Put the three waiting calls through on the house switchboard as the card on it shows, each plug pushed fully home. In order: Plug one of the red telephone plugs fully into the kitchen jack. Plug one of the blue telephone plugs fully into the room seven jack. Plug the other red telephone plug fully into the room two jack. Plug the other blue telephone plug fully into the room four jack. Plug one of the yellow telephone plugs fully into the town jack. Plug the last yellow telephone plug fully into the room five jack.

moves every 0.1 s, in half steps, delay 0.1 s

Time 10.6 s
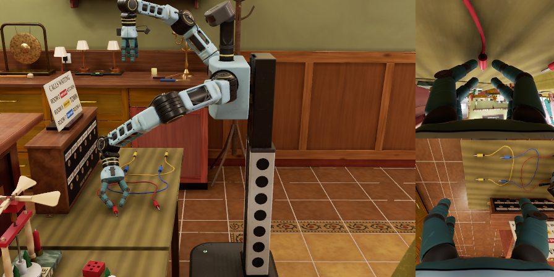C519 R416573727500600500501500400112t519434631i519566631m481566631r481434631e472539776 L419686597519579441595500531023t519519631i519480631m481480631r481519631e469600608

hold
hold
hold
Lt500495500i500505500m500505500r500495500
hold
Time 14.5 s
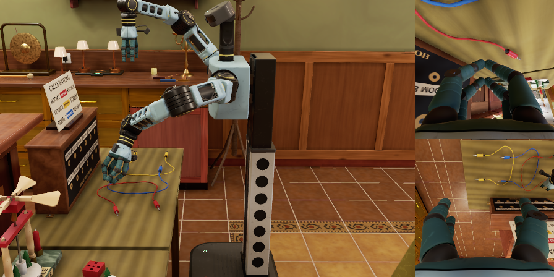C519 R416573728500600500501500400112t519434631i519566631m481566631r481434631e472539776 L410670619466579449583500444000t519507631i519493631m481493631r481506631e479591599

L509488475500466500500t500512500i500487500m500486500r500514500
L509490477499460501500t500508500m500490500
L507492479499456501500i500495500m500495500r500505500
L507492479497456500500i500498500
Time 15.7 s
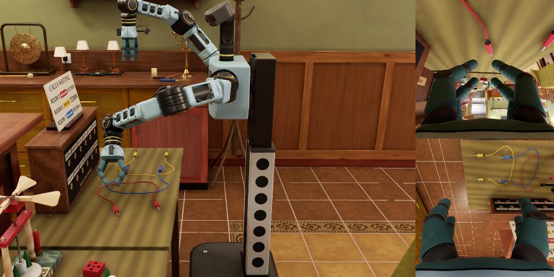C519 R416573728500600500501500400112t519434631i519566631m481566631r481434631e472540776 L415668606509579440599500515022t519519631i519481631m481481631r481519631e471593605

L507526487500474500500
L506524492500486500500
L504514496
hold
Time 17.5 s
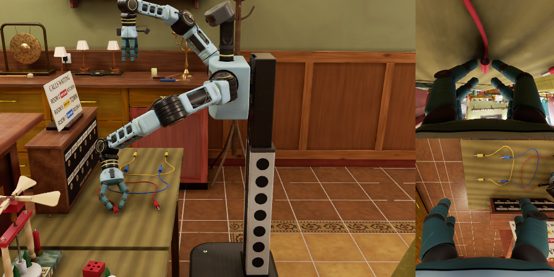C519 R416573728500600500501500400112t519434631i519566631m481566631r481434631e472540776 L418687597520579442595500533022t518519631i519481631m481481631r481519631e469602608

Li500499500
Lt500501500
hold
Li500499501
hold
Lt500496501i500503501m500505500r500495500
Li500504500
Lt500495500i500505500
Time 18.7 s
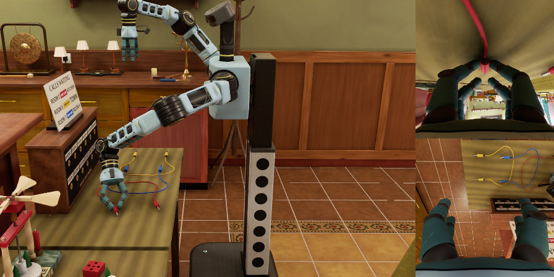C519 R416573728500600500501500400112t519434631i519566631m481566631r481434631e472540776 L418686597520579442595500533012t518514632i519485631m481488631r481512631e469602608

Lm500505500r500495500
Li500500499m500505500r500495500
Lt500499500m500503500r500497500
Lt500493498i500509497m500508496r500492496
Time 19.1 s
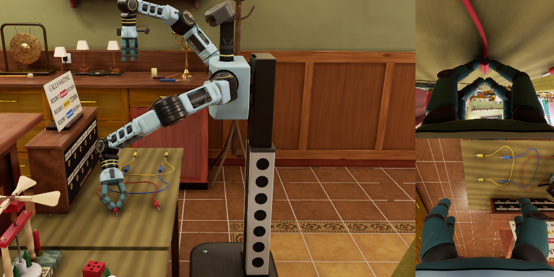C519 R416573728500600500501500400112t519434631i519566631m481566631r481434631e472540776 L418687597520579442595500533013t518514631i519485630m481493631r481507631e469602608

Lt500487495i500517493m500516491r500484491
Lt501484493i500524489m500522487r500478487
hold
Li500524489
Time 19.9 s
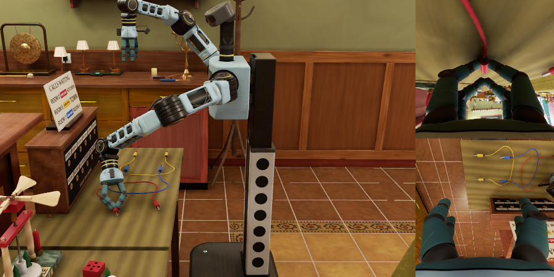C519 R416573728500600500501500400112t519434631i519566631m481566631r481434631e472540776 L418686597520579442595500532009t519512630i519487630m481495630r481505630e469602608

L497452514500516500500t500488495i500520491m500517490r500483490e510470487
L494444525500534500500t500493498i500513495m500510495r500490495e516462482
L490446541499552501500t499494498i500511496m500508496r500492496
L487456549499562501500
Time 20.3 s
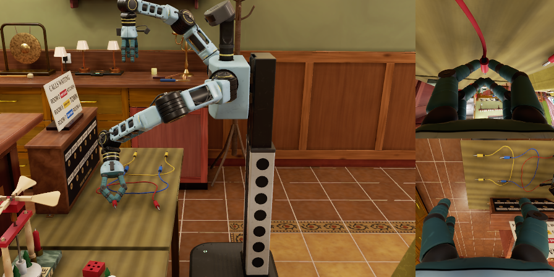C519 R416573727500600500501500400112t519434631i519566631m481566631r481434631e472539776 L417678601509579440599500516010t519512631i519486631m481494630r481506630e472596605

L484466555499568499500
L482474559499570499500t500492496i501514494m500511494r500489494
L482478562500570500500t500492497i501512495m500510495r500490495
L482482565500570500500t500491497i501515494m500512494r500488494e511486489
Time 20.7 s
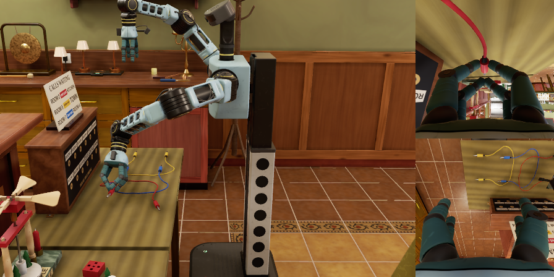C519 R416573727500600500501500400112t519434631i519566631m481566631r481434631e472539776 L413673611484579441596500474010t518512630i519486631m481494630r481506630e475593602

Re497504497 L482484565500570500500t500490496i501517493m500514493r500486493e511484492
L481486566500570500500t500488495i501519491m500517491r500483491
L481486566500570500500t500486494i501521490m500519490r500481490
L481486566500570500500t500485493i501524488m500521488r500479488e520508483
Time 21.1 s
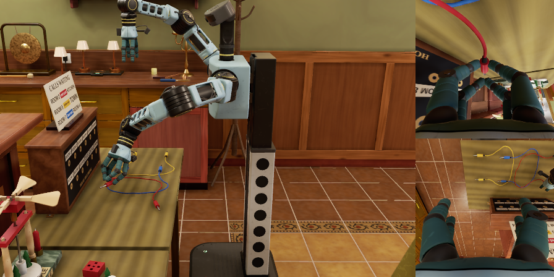C519 R416573728500600500501500400112t519434631i519566631m481566631r481434631e472539776 L409670623460579453577500436009t518512631i519487631m481495630r481505630e477591600

L482486565500570500500e523508486
L479486565501570501500e521506485
L475486563501570501500e514498492
L471488562501570501500e510494496
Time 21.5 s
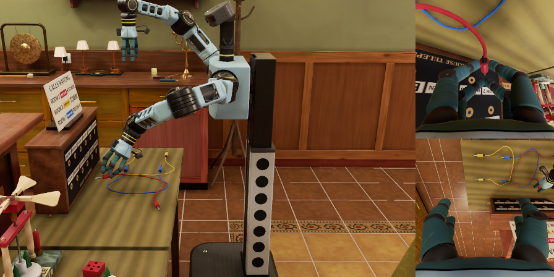C519 R416573727500600500501500400112t519434631i519566631m481566631r481434631e472539776 L404668634444579474543500410009t518512630i519487631m481495630r481505630e481592598

L467492558500570500500e501492499
L460496550500566500500e497494503
L456498535501550501500e483492511
L456502521501530501500e480496514
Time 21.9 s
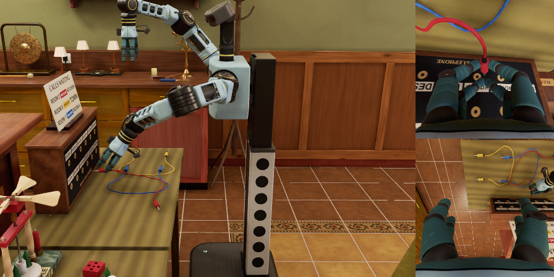C519 R416573727500600500501500400112t519434631i519566631m481566631r481434631e472540776 L397668644439579497505500400009t518512630i519487631m481495630r481505630e481591598

Re499500499 L470502509e481496512
hold
Lt500490496i501517492m500514492r500486492
L503498500500500500500t500495498i501511496m500508496r500492496
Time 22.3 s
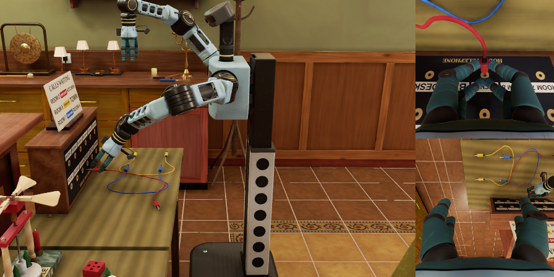C519 R416573727500600500501500400112t519434631i519566631m481566631r481434631e472539776 L393668645438579501499500400009t518512630i519487631m481495630r481505630e478590599

hold
hold
Lt500493498
hold
hold
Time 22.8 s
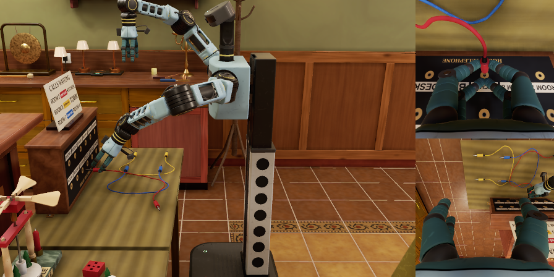C519 R416573727500600500501500400112t519434631i519566631m481566631r481434631e472540776 L393668645438579501499500400010t518513631i519486631m481494630r481506630e479590599

L494500503
L486502503
L479502504
L475502502
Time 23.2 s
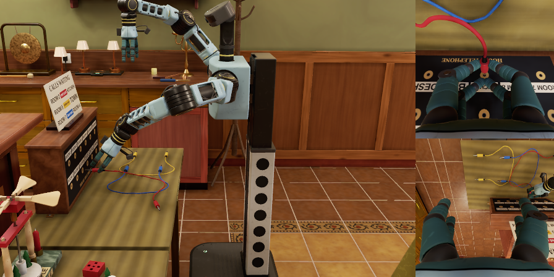C519 R416573727500600500501500400112t519434631i519566631m481566631r481434631e472539776 L391669645438579501499500400010t518513631i519486631m481494630r481506630e477590600

L469500502
L467498501
L477496503
Lt500493497i501513495m500510495r500490495
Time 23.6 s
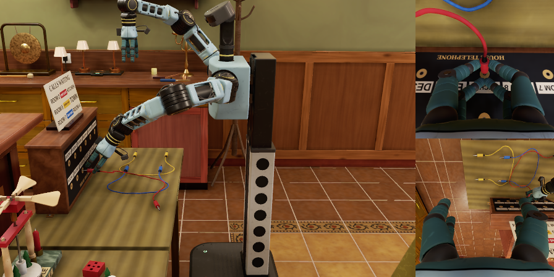C519 R416573727500600500501500400112t519434631i519566631m481566631r481434631e472539776 L386669645439579501499500400010t518512631i519486631m481494630r481506630e474590603

Lt500491496i501515493m500512494r500488494
Lt500489495i501517492m500514492r500486492
Lt500488495i501519491m500517491r500483491
L499498501t500490496i500515493m500513493r500487493
Lt500497499i500505498m500504498r500496498
L496498501t500501500i500499500m500499500r500501500
Lt500504500i500497500m500497500r500503500
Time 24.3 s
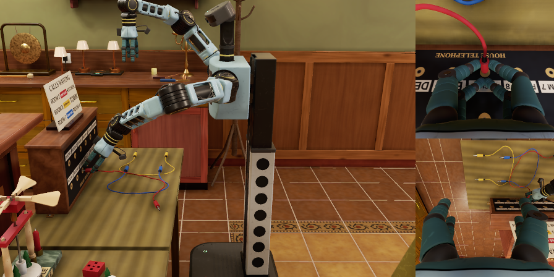C519 R417573727500600500501500400112t519434631i519566631m481566631r481434631e472540775 L385669645439579501499500400010t518513631i519486631m481494630r481506630e473590603

Lt500505500i500495500m500495500r500505500
L501500501t500506500i500494500m500491500r500510500
L513500502500500503500t500503501i500496501m500491501r500509501
L527498502i500500501
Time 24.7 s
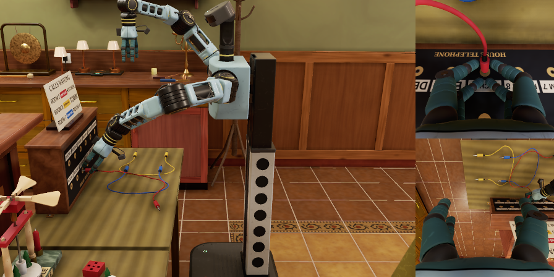C519 R416573728500600500501500400112t519434631i519566631m481566631r481434631e472540776 L384669645439579501499500400021t519518631i519481631m481487630r481513630e473590603

L537498501500498503500t500499500i500502500
L531498500i500502500r500502500
Lm500499500
hold
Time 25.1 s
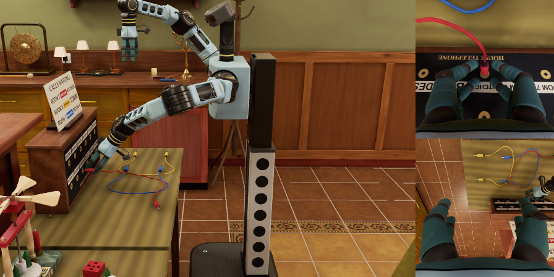C519 R417573727500600500501500400112t519434631i519566631m481566631r481434631e472539776 L390669645437578500500500400020t519518631i519482631m481483631r481517631e476591601

hold
hold
L501498501
hold
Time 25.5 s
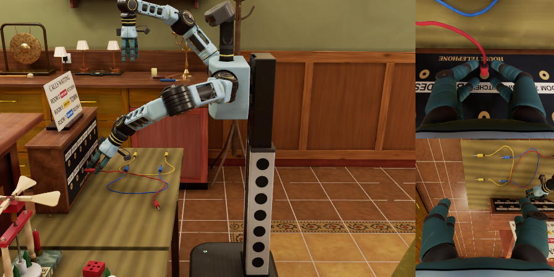C519 R416573727500600500501500400112t519434631i519566631m481566631r481434631e472539776 L390669645437578500500500400020t519518631i519482631m481482631r481518631e477591601

Lt500495500i500505500m500505500r500495500
hold
L500498503i500505500
L499498501t500496500i500504500m500504500r500496500
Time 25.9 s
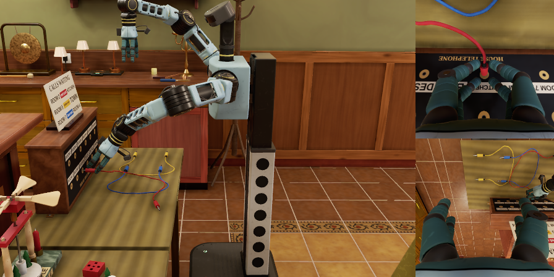C519 R416573727500600500501500400112t519434631i519566631m481566631r481434631e472539776 L389669645437578500500500400011t519513631i519486631m481487631r481514631e476591601

L499498501t500495498i500509497m500508497r500492497
L499498501t500498500i500502500m500502500r500498500
L497498503t500495498i500509496m500508497r500492497
L491498503t500492497i500513494m500511495r500489495
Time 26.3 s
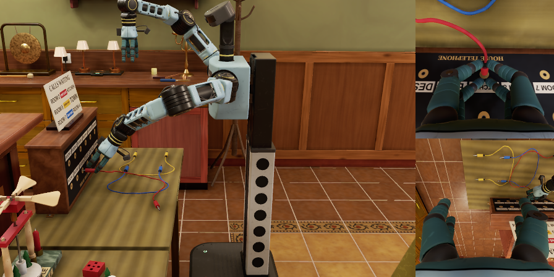C519 R416573727500600500501500400112t519434631i519566631m481566631r481434631e472539776 L389669645437578500500500400004t519510630i519490631m481491630r481509630e476591601

L483498503t500493497i500512495m500510496r500490496
L477498503m500507497r500493497
L473500501t500495498i500510496m500506498r500494498
L473502501i500509496m500505498r500495498
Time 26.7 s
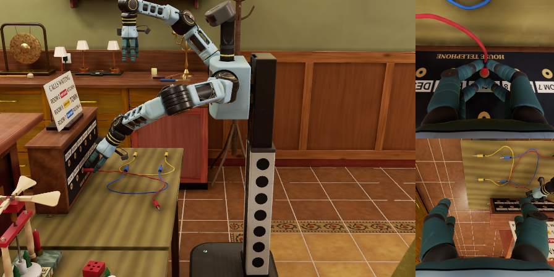C519 R417573727500600500501500400112t519434631i519566631m481566631r481434631e472540775 L386669645438578500500500400002t519509630i519491630m481494629r481506629e474591603

L473502501500500503500i500509497
L477500500i500508497r500496498
Li500509497r500495498
hold
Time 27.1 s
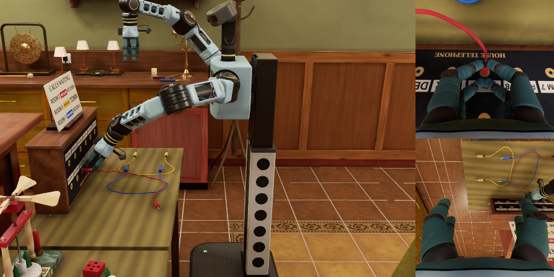C519 R418573728500600500501500400112t519434631i519566631m481566631r481434631e472540775 L385669645438578500500500400002t519509630i519491630m481494629r481506629e473591604

Lt499497499i500507498m500503499r500497499
hold
hold
L492500500t500498500i500503499m500502499r500498499
L501500499t500499500i500499500m500501500r500499500e503498497
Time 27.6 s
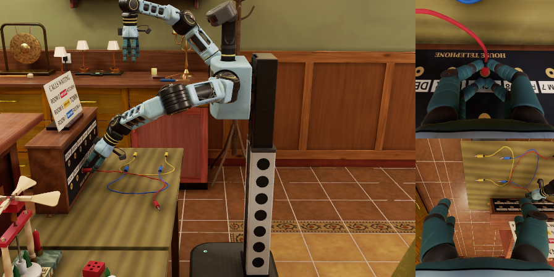C519 R418573728500600500501500400112t519434631i519566631m481566631r481434631e472540775 L385669645438579500500500400003t519510630i519491630m481494629r481507629e473591604

L503498500t500502500i500498500m500498500r500502500
L503496500500502503500t500504500i500496500m500496500r500504500
L516484502500510503500t500509500i500492500m500491500r500509500
L532472505500522500500t499510501i500490501m500490501r500509501e536500474
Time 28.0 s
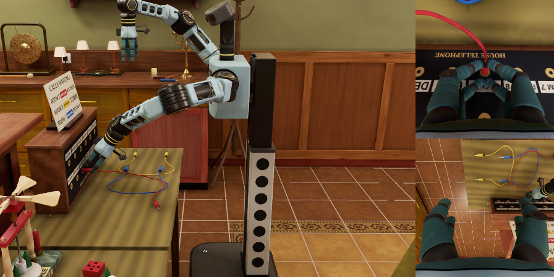C519 R416574728500600500501500400112t519434631i519566631m481566631r481434631e472539776 L385669645437578501499500400007t520512630i519489629m481491630r481509629e474590602

L549466513500540500500t499506501i500492501r500508501e550500465
L555464525500554500500t499502501i500496501m500495501r500505501e557496464
L553470537500564500500m500497501e546502472
L549480550500568500500r500502501
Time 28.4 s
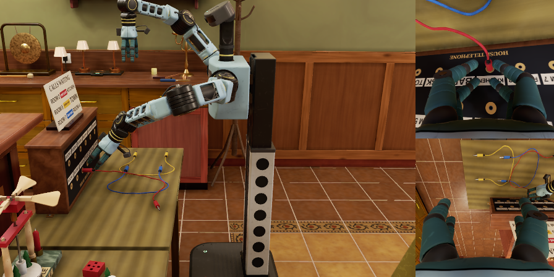C519 R416573727500600500501500400112t519434631i519566631m481566631r481434631e472540775 L393663648440578516475500403023t519520631i519481630m481482631r481518630e484590596

L542488560500570500500
L537496564500570500500m500499500
L532502567500570500500
L530504568500570500500
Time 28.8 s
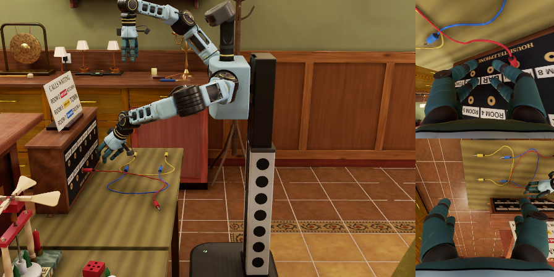C519 R416573728500600500501500400112t519434631i519566631m481566631r481434631e472539776 L401662658451578538438500422023t518520631i519480631m481481631r481519631e485590595

L529508570500570500500
L529508570500570500500
L526512570500570500500
L527516568500570500500
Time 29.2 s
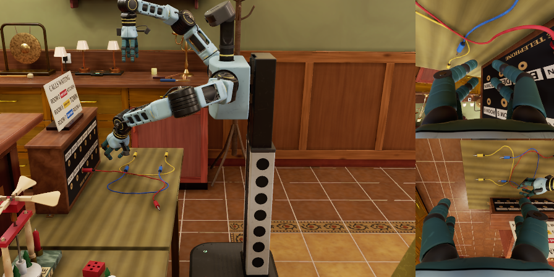C519 R416573727500600500501500400112t519434631i519566631m481566631r481434631e472539776 L406663670472579555411500454023t518520631i519480631m481481631r481519631e479593599

L526522567500570500500e449526542
Re497502497 L525528563500566500500e444526549
L519536548500552500500e454528545
L512540536501534501500e466526536
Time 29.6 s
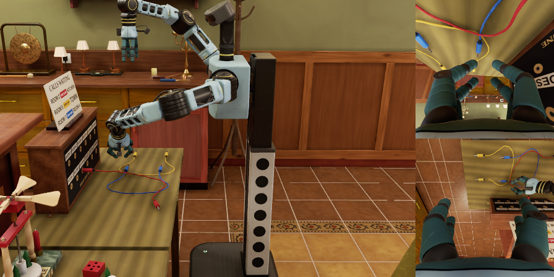C519 R416573728500600500501500400112t519434631i519566631m481566631r481434631e473539776 L410668681497579561400500494023t518520631i519480631m481481631r481519631e470598607

L508528520501518501500
L506514509
hold
hold
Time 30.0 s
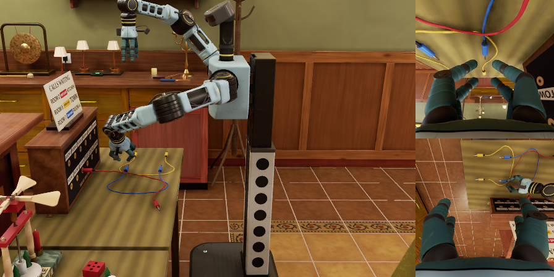C519 R416573728500600500501500400112t519434631i519566631m481566631r481434631e473539776 L412673685504578562400500506023t518520631i519480631m481481631r481519631e467600609

hold
hold
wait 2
L503518514
L501540527500498500500
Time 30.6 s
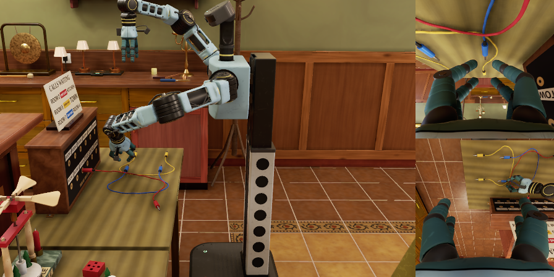C519 R416573728500600500501500400112t519434631i519566631m481566631r481434631e473539776 L412673685503578562400500506023t518520631i519480631m481481631r481519631e467600610

L502560534499496499500
L501566533
L503558523499496501500
L503542514
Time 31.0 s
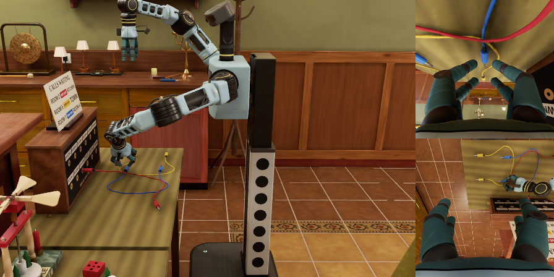C519 R416573728500600500501500400112t519434631i519566631m481566631r481434631e473539776 L411683690503579562400501504023t518520631i519480631m481481631r481519631e464606615

hold
L503506503
hold
hold
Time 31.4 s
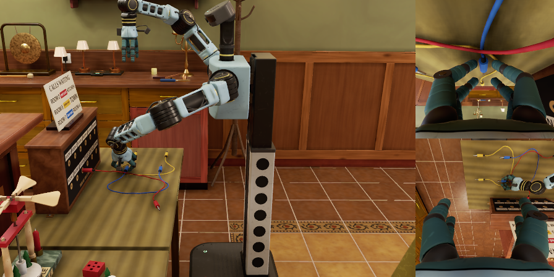C519 R417573727500600500501500400112t519434631i519566631m481566631r481434631e472539776 L411686691501579562400499503023t518519630i519480631m481481631r481519631e464607615

Lt501501501
hold
L504504501
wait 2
Lt501497501i500504501m500505500r500494500
